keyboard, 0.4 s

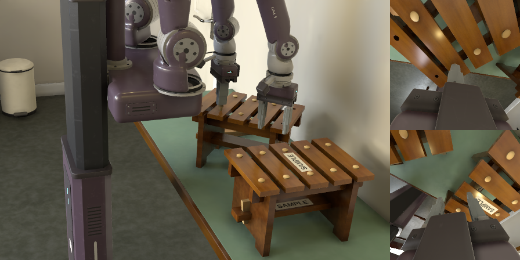R 240 590 1324, 0 100 1, 91 0 -42, 56. L 111 610 1543, 1 100 0, 34 0 -94, 0. Base. Camera 842, 2 42 91, 100 -5 0

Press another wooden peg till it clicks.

L> a1 f14
